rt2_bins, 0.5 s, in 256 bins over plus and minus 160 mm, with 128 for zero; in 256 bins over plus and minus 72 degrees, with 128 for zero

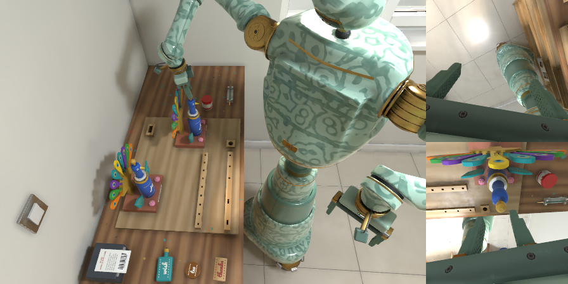R 193 -465 311, -16 13 -98, -62 -79 0, 40. L 290 288 387, 0 0 -100, 0 -100 0, 110. Base. Camera 709 253 1126, -39 -45 -80, -71 70 -5

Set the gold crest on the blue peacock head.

0 156 170 160 129 128 128 115 128 128 128 128 128 128 0 128 128 128
